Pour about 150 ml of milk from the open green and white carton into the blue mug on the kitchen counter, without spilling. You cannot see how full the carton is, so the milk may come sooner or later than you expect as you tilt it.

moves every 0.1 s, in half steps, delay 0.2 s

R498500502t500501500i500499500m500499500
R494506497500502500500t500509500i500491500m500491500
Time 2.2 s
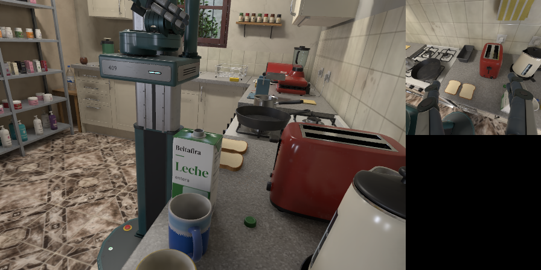C522 R490489411588547504503503400106t500437622i510562623m490562623e467430449

R491516491500504500500t500512500i500488500m500488500
R487530480500506500500t500511499i500489499m500489499
R484542472498510500500t500504500i500501500m500501500
R479554463498514500500t500506501i500495501m500495501
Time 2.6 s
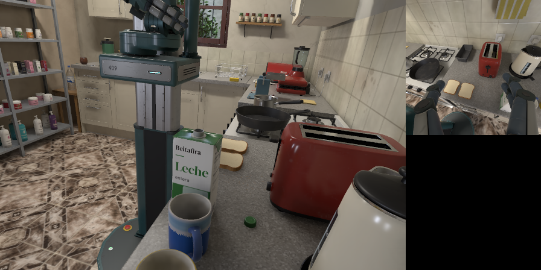C522 R489493409588547502500503400089t500448623i510551624m490551624e464431445

R476564456498516502500t500498500i500497500m500497500
R474570452498516502500t500501499i500497499m500497499
R475572450498518502500t500501500i500501500m500501500
R477574450498518502500t500513501i500492501m500492501
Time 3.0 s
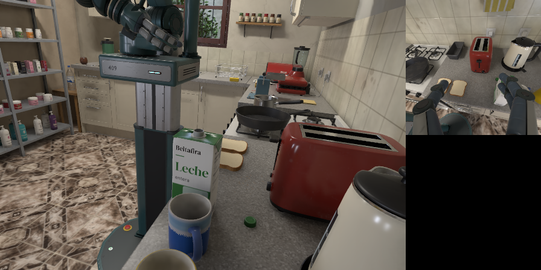C522 R484506399588547492489502401084t500449623i510548624m490548624e455435434

R478574451498518502500t500501500i500499500m500499500
R482572451498516502500t500505500i500494500m500494500
R488572452498516502500t500495499i500503499m500503499
R495574451500516502500
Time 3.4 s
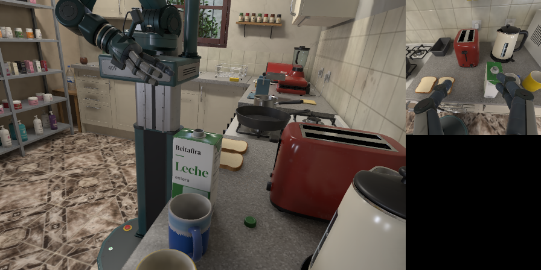C522 R480522388586547481477501403075t500455623i510545624m490545624e446445421

R501574452500514502500
R504566456498512502500
R505552464498510502500
R505536476
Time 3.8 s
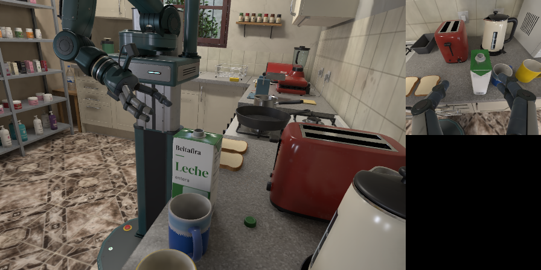C522 R480538377584547473468501405081t500452622i510547623m490547623e442458410

R504524484498504500500
R501514492498504500500
hold
hold
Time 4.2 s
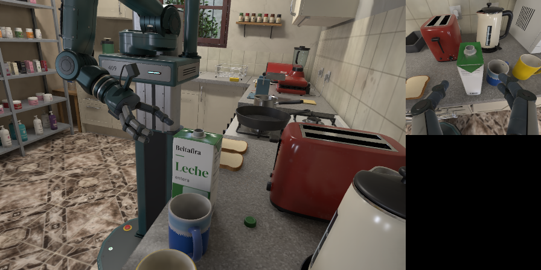C522 R481545372583547469465500406081t500452622i510547623m490547623e443464406

hold
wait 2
R497496504
hold
hold
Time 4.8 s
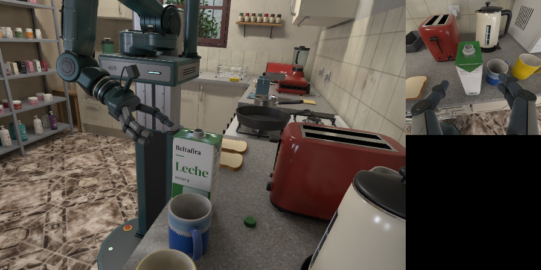C522 R481545372582547469465500406081t500452622i510547623m490547623e443463407

R499500504t500502500i500499500m500499500
R512504504500498500500t500505500i500498500m500498500
R526512502500496500500t500511500i500493500m500493500
R541520496500496500500t500502500i500498500m500498500e537522495
R552528491500496500500t500509500i500492500m500492500e544528490
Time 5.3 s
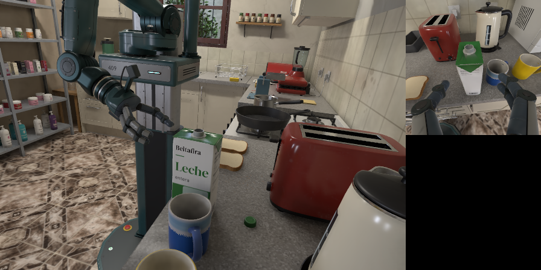C522 R482545372583547470466500406077t500455622i510546623m490546623e444465406

R556532489t500497500i500499500m500499500
R554532487t500501500i500496500m500496500
R544526488t500495500i500503500m500503500
R534520490
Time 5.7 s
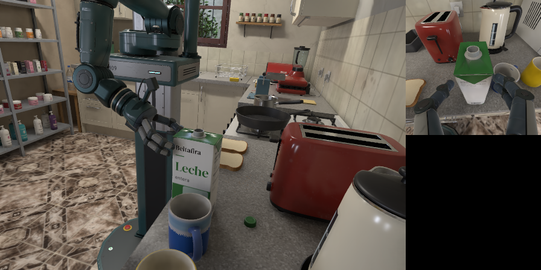C522 R494552370583547472468501405067t500460623i510541623m490541623e453471403

R525514493
R519508496i500501500m500501500
R510504499
R504502501
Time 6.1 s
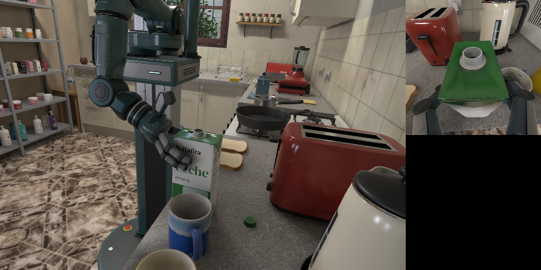C522 R501556367584547472468501405072t500456623i510543623m490543623e458475401

hold
hold
Rt500505500i500496500m500496500
Ri500495500m500495500
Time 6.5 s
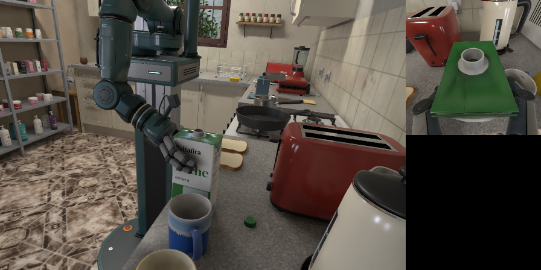C522 R502557367583547472468500405072t500456623i510543623m490543623e459475401

Ri500495500m500495500
Ri500495500m500495500
Rt500501500i500495500m500495500
Rt500502500i500495500m500495500
Ri500495500m500501500
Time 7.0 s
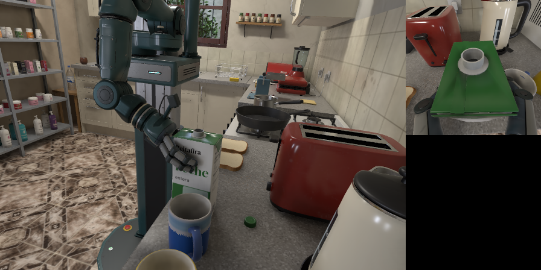C522 R502557367583547472468500405063t500461623i510538623m490538623e459475401

Rt500503500i500495500
Ri500501500
Rt500504500i500496500m500495500
Rt500515498i500486498m500486499
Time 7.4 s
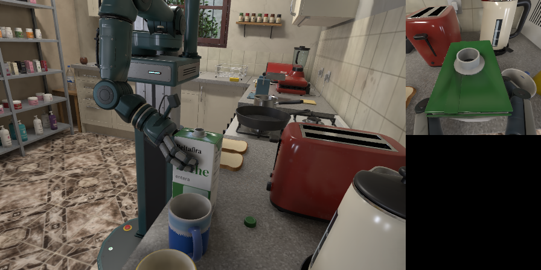C522 R502557367583547472468500405059t500463623i510535623m490537623e459475401

Rt500525494i500477495m500478496
Rt500528492i500475494m500477495
R497490504t500530491i500474494m500476495
R497482504i500474494m500476495
R498470502
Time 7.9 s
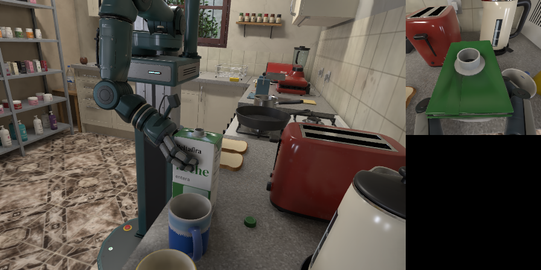C522 R503557367583548472468500405054t500465622i510533623m490533623e459475401

R498464502
R497462504
R497468504
R497480504
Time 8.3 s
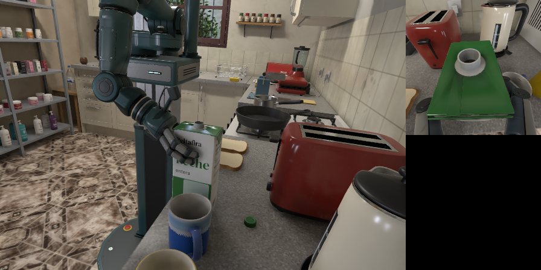C522 R502551367583548472468500405053t500466622i510533623m490533623e459469403

hold
hold
hold
R500494500502502500500
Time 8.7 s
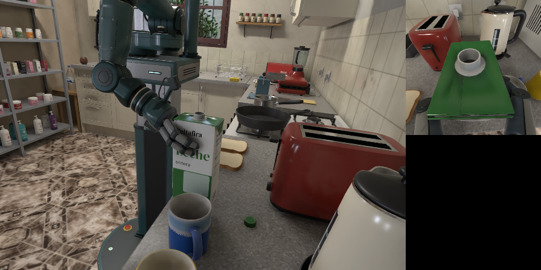C522 R502548367583548472468500405053t500466622i510533623m490533623e459468404

R500490498508506499500
R503488496512508498500
R503486494516512498500
R505486491520516499500
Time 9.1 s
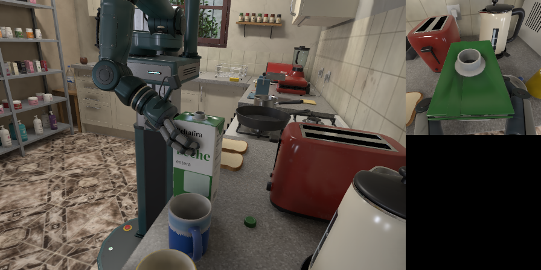C522 R503547366583549471464506407053t500466622i510533623m490533623e460466404

R505488491524516499500
R505492493525516497500
R503494492525518497500
R505496493527518498500
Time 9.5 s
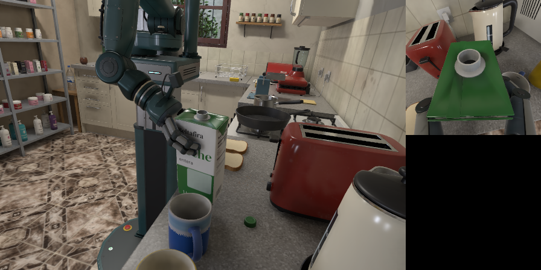C522 R504546364580553471454522414053t500466622i510533623m490533623e463463404

R505496493527518498500
R503498492525518497500
R503500494525518497500
R503500496527518498500
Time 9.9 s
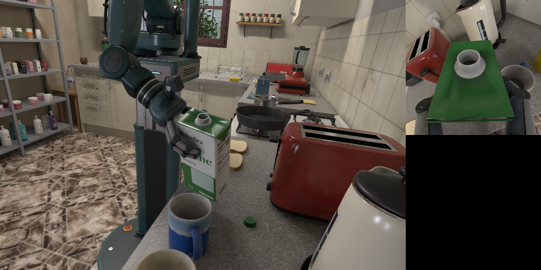C522 R506546361577557470444538427053t500466622i510533623m490534623e465462404

R503502496527518498500
R501504496527518498500
R501506496527516498500
R500506498523514497500
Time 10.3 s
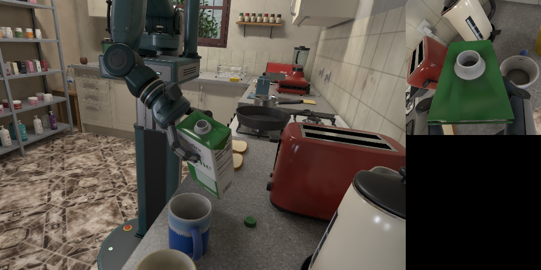C522 R507547360574561472436552444053t500466622i510533623m490534623e466461402

R500504500518514498500
R500502500516512498500
R500502502512508498500
R500500502508504499500
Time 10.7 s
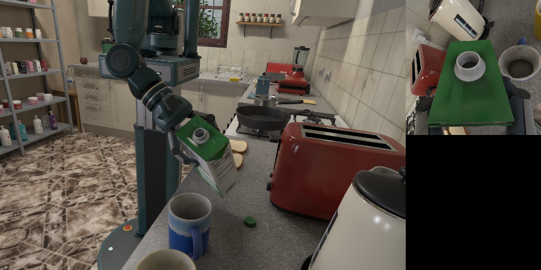C522 R507549358572564474431560459053t500466622i510533623m490534623e467461401

R500498502506502499500
R497496504504502499500
R497496504
hold
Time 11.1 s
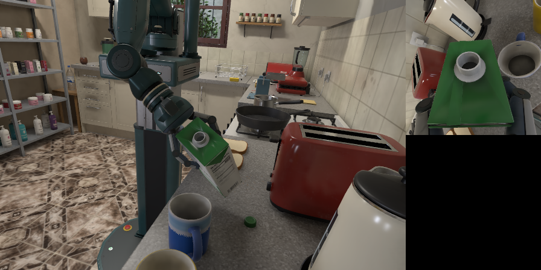C522 R507550358571565475431562463053t500466622i510533623m490534623e467462400

hold
R495516493512494502500
R490532485522488503500
R489528488520492499500
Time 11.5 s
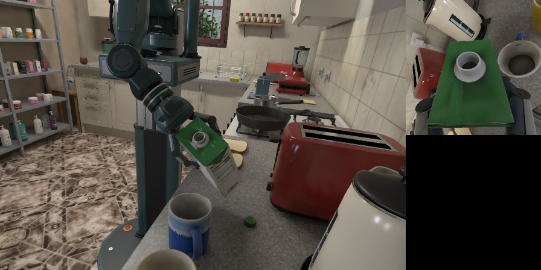C522 R507551358571566478431562464053t500466622i510533623m490534623e467463399

R494512499517498494500
R499502508517500492500
R501500510519500493500
R497502506521500491500
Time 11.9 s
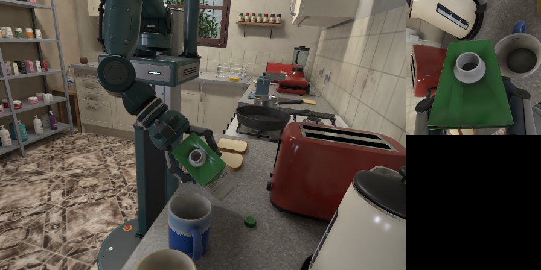C522 R506556356574567490434569470053t500466622i510533623m490534623e464469393

R497502504524500489500
R497500504524500489500
R497498504524500489500
R497496504523500491500
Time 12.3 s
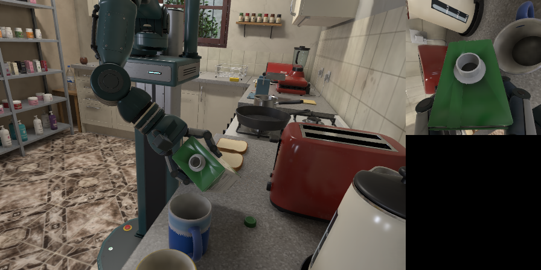C522 R507557357578563500438577482053t500466622i510533623m490534623e462474390

R497496506521500491500
R499496506517500492500m500475494
R497494504515500494500
R497494504511500495500
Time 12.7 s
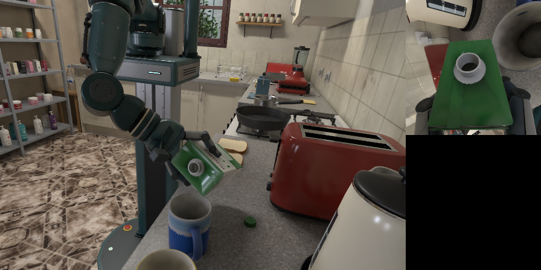C522 R507557357581558509443582493053t500466622i510533623m490534623e460478388

R497496504507500495500
hold
hold
R499494504504500499500
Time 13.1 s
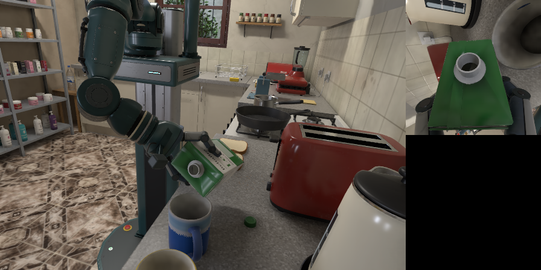C522 R507557357583555512445583497053t500466622i510533623m490534623e459480387

R499494504506500497500
R499496504509500495500
R497496504513500496500
R497494504513500496500
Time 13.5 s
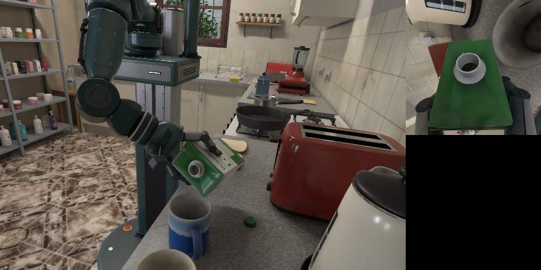C522 R507557357583553514446584500053t500466622i510533623m490534623e459482387

R498494502511500493500
R497494504509500495500
R497494504508502497500
hold
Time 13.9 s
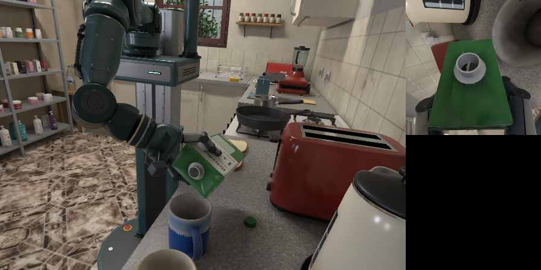C522 R507556357585550518448585506053t500466622i510533623m490534623e458485386

R497496504502500498500
hold
hold
hold
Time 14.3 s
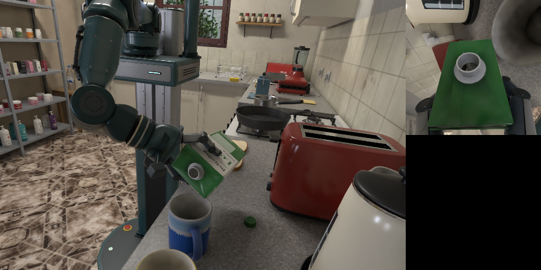C522 R507556357585549518449586508053t500466622i510533623m490534623e457485386

hold
R499496506
hold
hold
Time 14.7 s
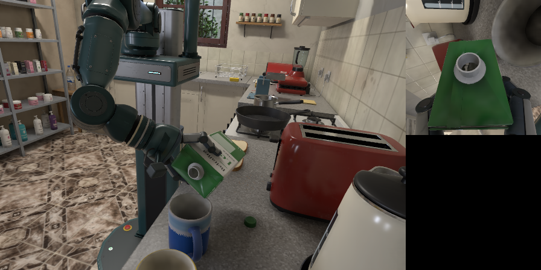C522 R507556357585549518449586508053t500466622i510533623m490534623e458485386

hold
hold
hold
R497494504502500498500
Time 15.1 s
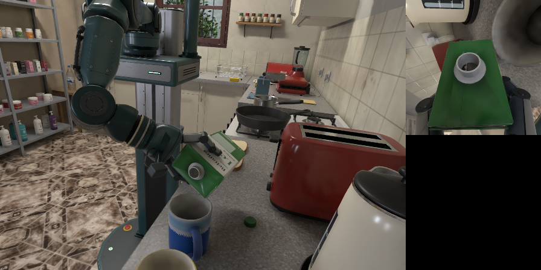C522 R507556357585549518449586508053t500466622i510533623m490534623e458485386

R497494504505500497500
R497494504506500497500
R497494504508500497500
R497494504511500495500
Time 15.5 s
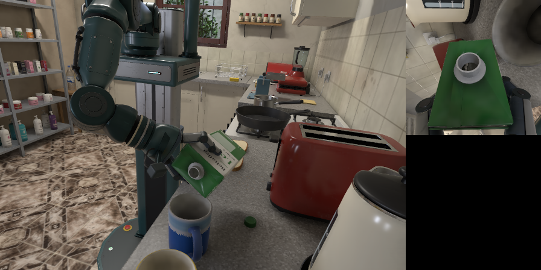C522 R507556357586548519450586510053t500466622i510533623m490534623e457486386

R495494503509500495500
R495494503506500497500
R497494504506500497500
hold
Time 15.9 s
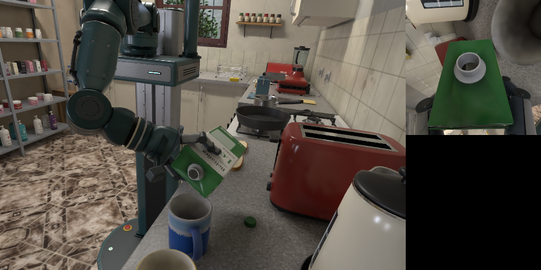C522 R507555357587545522451586515053t500466622i510533623m490534623e456488385

hold
hold
hold
hold
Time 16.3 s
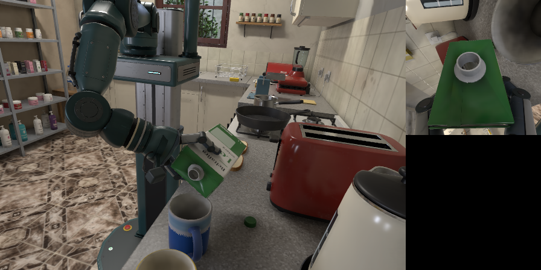C522 R507555357587544523452586516053t500466622i510533623m490534623e456489385

hold
R497496504502500498500
R497494504506500497500
R497494504509500495500
